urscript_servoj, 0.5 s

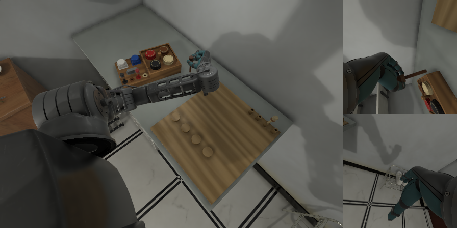R joints -54 54 47 130 58 -57 14, 367 -465 929, 0 0 -100, 100 0 0, 96, tips 15 -12 123, 21 106 124, 4 106 125, -13 107 122. L joints 4 34 -3 110 -36 -96 0, 446 559 957, -38 82 -43, -90 -44 -3, 19, tips 15 -29 124, 24 -63 126, 6 -64 125, -10 -42 57. Torso joints 359. Base. Head 72 64. Camera 179 59 1502, 14 42 -90, 95 -31 0
servoj([-0.9512, 0.9484, 0.8148, 2.2776, 1.0146, -0.9964, 0.2461]) # right
rq_move(0) # right
set_thumb([0.015, -0.012, 0.123]) # right
set_index([0.021, 0.106, 0.124]) # right
set_middle([0.004, 0.106, 0.125]) # right
set_ring([-0.013, 0.107, 0.122]) # right
servoj([0.0669, 0.5916, -0.0600, 1.9190, -0.6273, -1.6748, 0.0052]) # left
rq_move(203) # left
set_thumb([0.015, -0.029, 0.124]) # left
set_index([0.024, -0.063, 0.126]) # left
set_middle([0.006, -0.064, 0.125]) # left
set_ring([-0.010, -0.042, 0.057]) # left
set_torso([0.359])
set_base([0.000, 0.000, 0.0000])
set_head([1.2551, 1.1174])

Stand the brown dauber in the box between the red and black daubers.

servoj([-0.0139, 0.4779, 0.1519, 1.9296, -0.8786, -1.8250, -0.0743]) # left
rq_move(242) # left
set_thumb([0.017, -0.036, 0.122]) # left
set_index([0.023, -0.059, 0.124]) # left
set_middle([0.006, -0.061, 0.124]) # left
set_ring([-0.010, -0.043, 0.057]) # left
set_head([1.2533, 1.1174])
